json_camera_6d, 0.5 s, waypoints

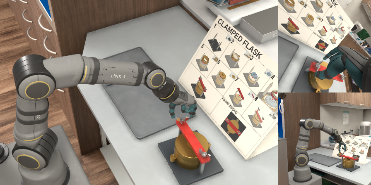R 136 69 1178, -1 69 72, 100 -5 6, 29, tips 12 10 104, 12 68 106, 5 37 54. Base. Camera 1038, 0 -70 -72
{"arm": {"position": [0.136, 0.069, 1.178], "rotation": [-0.080, -0.720, 0.690, 0.997, -0.051, 0.062], "gripper": 0.029, "thumb": [0.012, 0.010, 0.104], "index": [0.012, 0.068, 0.106], "middle": [0.005, 0.037, 0.054]}, "base": [0.000, 0.000, 0.000]}

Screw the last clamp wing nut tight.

{"arm": {"position": [0.102, 0.072, 1.164], "rotation": [-0.301, -0.681, 0.667, 0.943, -0.109, 0.315], "gripper": 0.035, "thumb": [0.013, 0.006, 0.104], "index": [0.012, 0.072, 0.106], "middle": [0.005, 0.036, 0.062]}, "base": [0.000, 0.000, 0.000]}
